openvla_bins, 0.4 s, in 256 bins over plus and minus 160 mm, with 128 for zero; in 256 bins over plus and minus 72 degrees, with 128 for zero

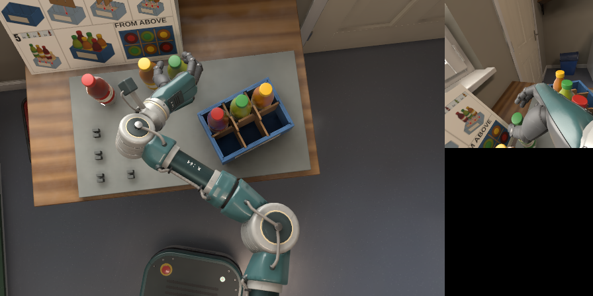R -109 -193 970, -19 -69 70, 97 -25 2, 43, tips 15 18 124, 23 75 125, 6 76 125, -10 41 66, -21 39 60. Base. Camera 1155, 0 -11 -99

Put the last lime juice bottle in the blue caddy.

128 126 157 128 128 129 97 128 132 128 128 126 128 128 125 128 128 128 128 128 128 128 128 128 128
